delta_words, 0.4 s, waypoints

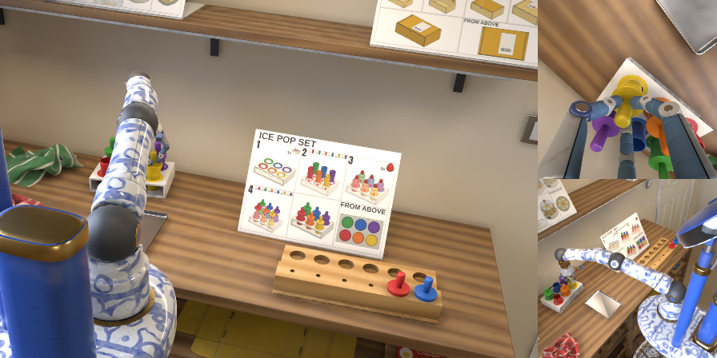R -294 842 1607, 13 99 7, -99 14 -7, 14, tips 0 -17 147, 12 5 145, -14 6 146. Base. Camera 957, 4 48 88, 100 -8 0

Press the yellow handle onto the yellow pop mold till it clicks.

R down 5 tipaway 0 open 17t500491500i511507501m490507500 B500500500
